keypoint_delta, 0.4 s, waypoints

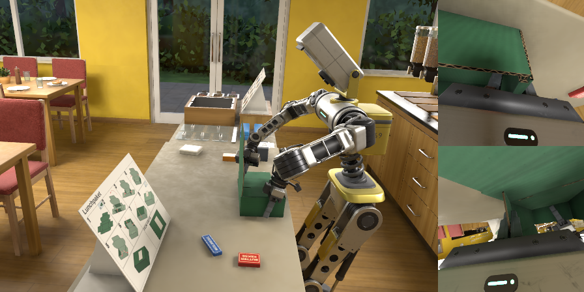R 124 718 1581, -31 57 -76, 93 1 -37, 2. L 202 740 1287, -32 94 -8, -2 -9 -100, 32. Base. Camera 762, 1 34 94, 100 -3 0

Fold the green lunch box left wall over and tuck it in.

R499502498507502498499501502 L501503499496500505494497505 B500500500
